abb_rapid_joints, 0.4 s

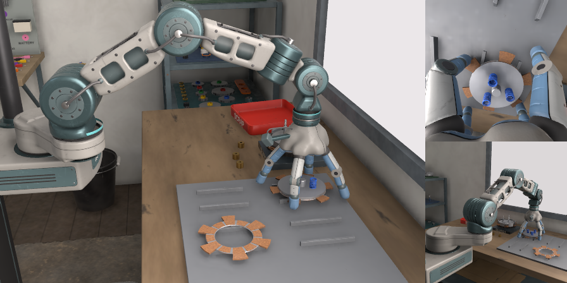R joints 52 -48 52 67 0 61 -66, 657 -166 29, 0 0 -100, 47 88 0, 139, tips 0 -78 158, 99 0 155, 0 80 158, -98 0 156. Torso joints 534. Base. Camera 355 -1121 582, 9 91 -41, 99 -11 -2
MoveAbsJ [52.3,-48.3,52.0,67.1,0.0,60.9,-66.1], vmax, fine, tool0;
g_MoveTo 138.9;
Set_thumb [0.0,-78.2,157.8];
Set_index [98.7,0.0,155.5];
Set_middle [0.0,79.7,158.4];
Set_ring [-97.9,0.0,156.1];
Set_torso [533.8];
Set_base [0.0,0.0,0.0];

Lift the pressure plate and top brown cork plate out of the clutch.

MoveAbsJ [52.4,-48.4,52.0,67.1,0.0,60.8,-66.1], vmax, fine, tool0;
g_MoveTo 146.1;
Set_thumb [0.0,-82.7,157.8];
Set_index [99.3,0.0,155.6];
Set_middle [0.0,84.1,158.0];
Set_ring [-97.8,0.0,156.2];
Set_base [0.1,0.0,0.0];
